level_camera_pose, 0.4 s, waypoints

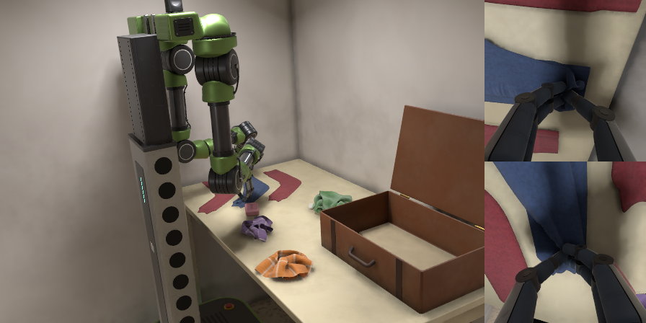R -67 787 1912, 0 100 0, 86 0 -51, 0, tips 0 -5 146, 12 5 147, -12 6 148. L -62 787 2218, 0 100 0, -46 0 89, 0, tips 0 5 146, 12 -8 147, -12 -7 147. Base. Camera 815, -3 31 95, 100 9 0
R483697728500600500586500449000t500500500i500500500m500500500 L485697804500600500454500589000t500500500i500500500m500500500 B500500500

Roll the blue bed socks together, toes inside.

R484698728t500518490i500487494m500484493 L484698804500600500454500589000t500481490i500514493m500514493
